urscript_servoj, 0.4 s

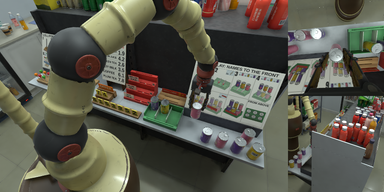R joints 8 30 29 82 0 38 -24, 646 -92 1032, 0 -1 -100, -27 96 -1, 51. Torso joints 412. Base. Camera 39 -335 1702, 48 54 -69, 70 -71 -6
servoj([0.1472, 0.5305, 0.5132, 1.4335, -0.0079, 0.6550, -0.4146])
rq_move(157)
set_torso([0.412])
set_base([0.000, 0.000, 0.0000])

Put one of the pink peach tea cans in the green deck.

servoj([0.0309, 0.4757, 0.5439, 1.5015, -0.0063, 0.6159, 0.3073])
rq_move(168)
set_base([0.000, 0.000, 0.0001])
